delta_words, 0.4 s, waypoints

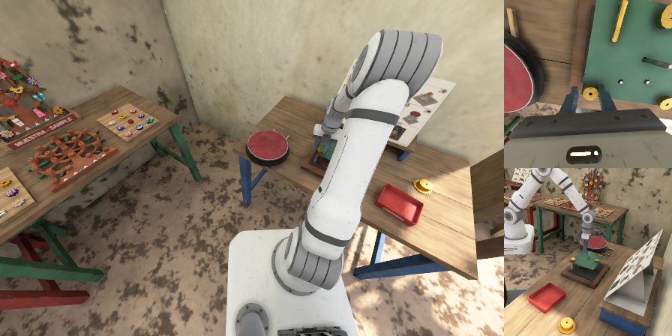R 325 611 554, 0 100 -1, 94 0 -34, 36. Base. Camera 741, 0 81 58, 100 0 0

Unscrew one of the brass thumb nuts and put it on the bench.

R left 19 away 24 tipaway 1 close 1 B500500500
